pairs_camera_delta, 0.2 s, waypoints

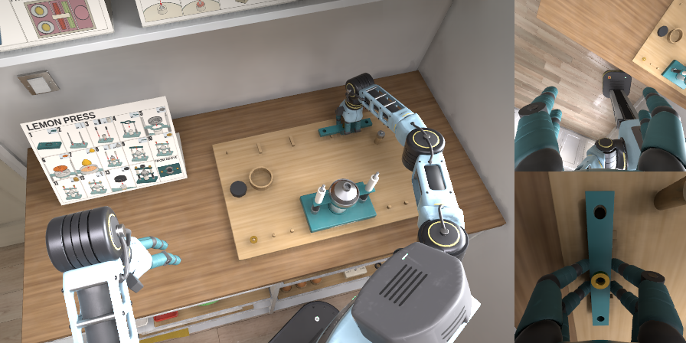R 317 -161 1382, 0 46 89, 25 86 -45, 22, tips 18 -19 130, 19 19 131, -19 19 131, -19 -19 130. L -202 181 650, 0 46 89, 72 -61 32, 112, tips 19 66 131, 19 -66 131, -19 -66 131, -19 66 131. Base. Camera 2047, 0 -46 -89

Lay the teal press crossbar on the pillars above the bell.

R: position x=+0 y=+0 z=-2 grip=-15 thumb thumb_x=+0 thumb_y=+18 thumb_z=-7 index index_x=+0 index_y=-29 index_z=-15 middle middle_x=+0 middle_y=-29 middle_z=-15 ring ring_x=+0 ring_y=+29 ring_z=-15 | L: position x=+0 y=+0 z=+0 rotation rx=+0.0 ry=+0.0 rz=+0.0
